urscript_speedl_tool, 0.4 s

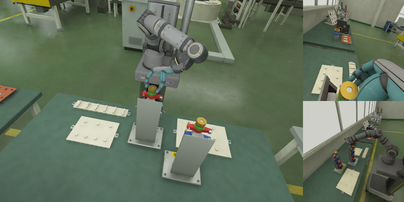R 43 403 535, -29 88 -37, -81 -2 58, 36, tips 11 14 104, 18 63 105, 3 62 104. Base. Camera 721, 7 66 75, 100 -10 0

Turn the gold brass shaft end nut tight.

speedl(in_tool([0.000, -0.001, -0.002, 0.03, 0.00, -0.06]), a=5)
rq_move(114)
set_thumb([0.002, 0.003, 0.000])
set_index([-0.001, -0.002, 0.000])
set_middle([0.000, 0.000, 0.000])
set_base([0.000, 0.000, 0.000])
